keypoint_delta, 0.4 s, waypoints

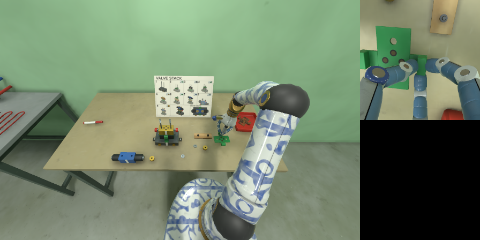R 260 649 479, -15 98 -9, 41 15 90, 9, tips 0 -11 147, 12 9 147, -10 7 146. Base. Head 0 48. Camera 732, 0 74 67, 100 0 0

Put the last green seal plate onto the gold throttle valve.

R428433510504501506496499489t500514493i484487489m513492492 B500500500
